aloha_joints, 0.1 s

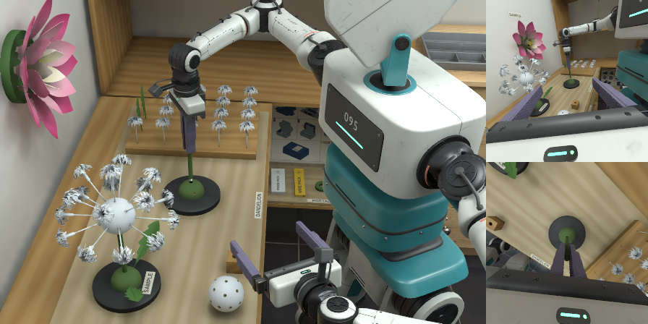R joints 61 91 -64 118 89 -87 -154, 340 -431 943, 0 0 -100, 3 -100 0, 11. L joints 51 72 -66 119 156 -45 90, 360 79 1064, -1 -98 -17, -100 1 0, 128. Torso joints 391. Base. Camera 781 881 1924, -33 -73 -60, -91 41 1
[0.883, 1.263, -1.158, 2.078, 2.723, -0.786, 1.575, 1.00, 1.070, 1.586, -1.123, 2.063, 1.555, -1.522, -2.696, 0.09, 0.391, 0.000, 0.000, 0.000]

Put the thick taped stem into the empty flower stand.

[0.882, 1.263, -1.158, 2.078, 2.723, -0.786, 1.574, 1.00, 1.058, 1.585, -1.131, 2.062, 1.545, -1.504, -2.695, 0.07, 0.391, 0.000, 0.000, 0.000]
